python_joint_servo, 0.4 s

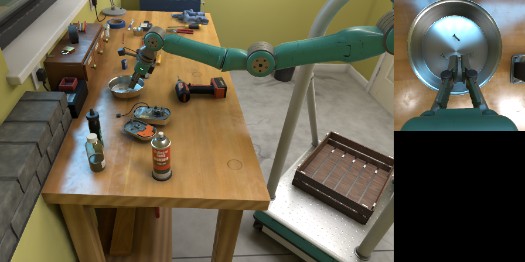R joints 58 66 35 0 -73 -14, 789 -788 939, 25 -39 -89, -72 -69 10, 6. Camera 1477 132 1572, -62 -50 -61, -66 75 5
arm.servo_j([1.018, 1.145, 0.615, 0.005, -1.277, -0.236])
arm.gripper.move(0.006)

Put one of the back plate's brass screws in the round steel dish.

arm.servo_j([1.018, 1.143, 0.618, 0.004, -1.276, -0.237])
arm.gripper.move(0.021)
